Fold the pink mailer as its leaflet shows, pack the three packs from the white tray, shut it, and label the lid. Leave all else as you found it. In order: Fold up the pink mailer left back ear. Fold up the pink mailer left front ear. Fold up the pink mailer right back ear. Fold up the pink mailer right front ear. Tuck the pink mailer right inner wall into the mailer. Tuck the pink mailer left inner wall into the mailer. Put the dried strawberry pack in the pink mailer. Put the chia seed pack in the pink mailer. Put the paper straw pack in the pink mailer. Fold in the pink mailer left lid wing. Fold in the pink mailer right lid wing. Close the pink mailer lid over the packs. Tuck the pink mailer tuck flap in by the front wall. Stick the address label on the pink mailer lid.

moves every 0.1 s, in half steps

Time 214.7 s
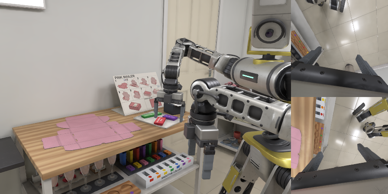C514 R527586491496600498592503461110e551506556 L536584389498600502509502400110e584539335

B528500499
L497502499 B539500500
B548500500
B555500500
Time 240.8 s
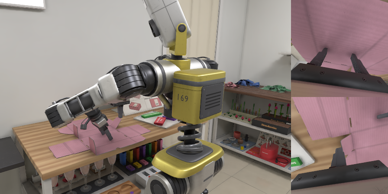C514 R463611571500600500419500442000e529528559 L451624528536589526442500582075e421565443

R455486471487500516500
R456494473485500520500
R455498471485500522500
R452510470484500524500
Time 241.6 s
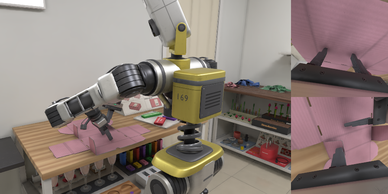C514 R445616558469592477425462446000e528538558 L451624528537589526442500582075e421565443

R475548487492500512500
R483542492
R489532496
R493518499
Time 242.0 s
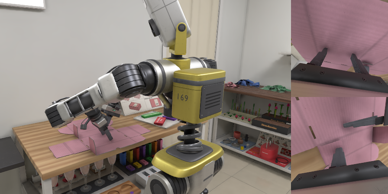C514 R443623556465591475426458447000e527546556 L451624528536589526442500582075e421565443

R496510502
R499494503502500495500
R505474507506500489500
R514452513513500484500e495446509
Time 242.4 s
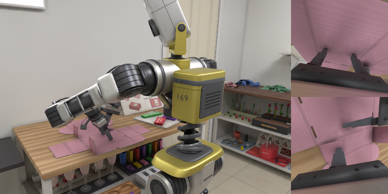C514 R444619556470593478424463446000e526543556 L451624528537589526442500582075e421565443

R525438522515500480500e498430510
R537430530518500475500
R545432535517500473500
R555458531512500482500
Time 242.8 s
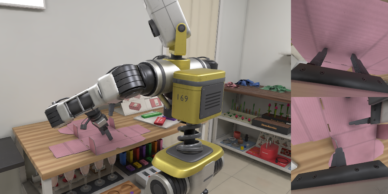C514 R452604562486599491420483443000e526529558 L451624528537589526442500582075e421565443

R562488523505500491500
R579508505501500493500e558468529
R593516488503500492500
R591524463503500492500
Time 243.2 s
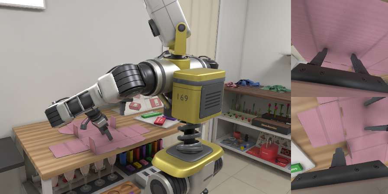C514 R470606562491599494419489442000e538521564 L451624528537589526442500582075e421565443

R586530446504500494500
R580534437504500494500e543498514
R578534434503500492500e540506513
R578536434501500493500e536522513
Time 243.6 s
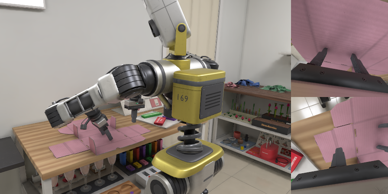C514 R486611550495600497419494442000e548520567 L451624528537589526442500582075e421565443

R578536434503500492500e531524511
R574542435503500492500e526536510
R566548441502500495500e516540506
R540544461501500497500e503536503
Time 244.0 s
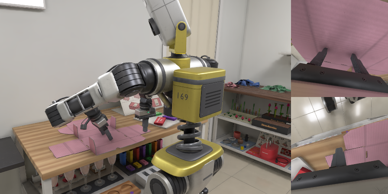C514 R503621535499600500419499442000e554526569 L451624528537589526442500582075e422564443

R516536482e494528501
R500522496e490512498
R498512501499500498500
hold
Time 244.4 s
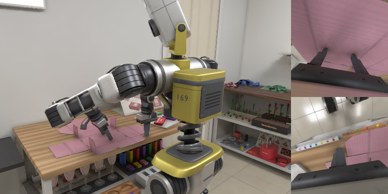C514 R504625533500600500419500442000e553530569 L451624528537589526442500582075e421565443

hold
hold
R495506498
R491512493
R485510491
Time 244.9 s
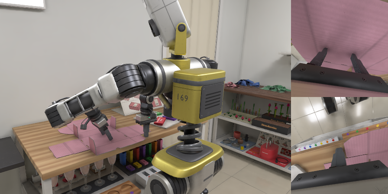C514 R503626532500600500419500442000e551531569 L451624528537589526442500582075e421565443

R483504492
R487498495
R493494499
R493486499
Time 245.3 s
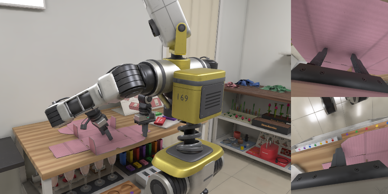C514 R502625531500600500419501442000e549531568 L451624528536589526442500582075e421565443

R493480499
R489474496
R487470495
R483466490
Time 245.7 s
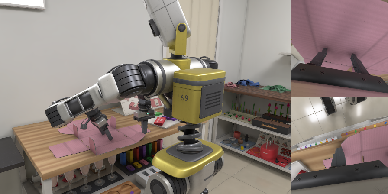C514 R500619531501600501419501442000e549528568 L451624528536589526442500582075e421565443

R477466486
R471466482
R465470478497498503500
R458476474493500509500e485488496
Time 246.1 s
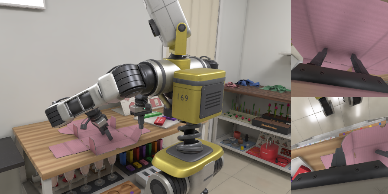C514 R496612528500600500419500442000e546525567 L451624528536589526442500582075e421565443

R455484471487500516500e495498498
R455492471485500520500e503508501 Le503504503
R455500471483500522500
R452508470483500522500
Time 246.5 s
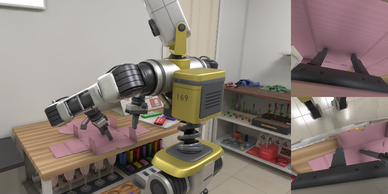C514 R487610521487599490420484443000e545526567 L451624528537589526442500582075e421564443

R453518472483500522500
R456530473482500525500
R461538475484500524500
R467544479487500516500
